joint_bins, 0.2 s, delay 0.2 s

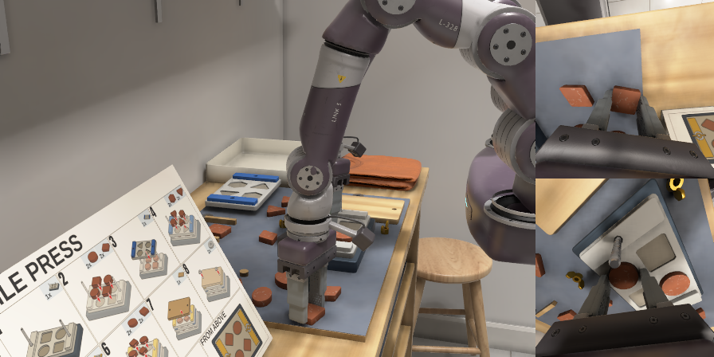R joints -21 30 22 101 11 23 -53, 429 -27 59, 5 10 -99, -90 44 0, 50. L joints 16 25 28 110 1 16 -34, 376 280 29, 1 0 -100, 30 95 0, 41. Torso joints 671. Base. Camera 151 1191 548, 29 -91 -31, -95 -30 -1

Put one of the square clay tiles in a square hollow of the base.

130 114 121 133 122 144 136 136 120 114 121 135 128 142 138 104 128 128 128 128
